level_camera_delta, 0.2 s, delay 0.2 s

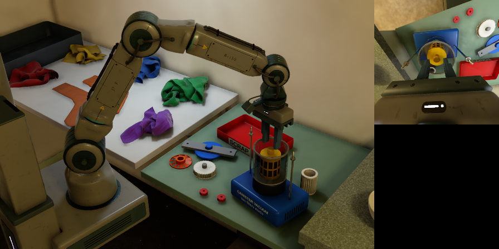R 199 783 1122, 0 100 0, -61 1 79, 33. Base. Camera 1792, -3 54 84, 100 5 0

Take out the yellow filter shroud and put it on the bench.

R500522501 B500500500
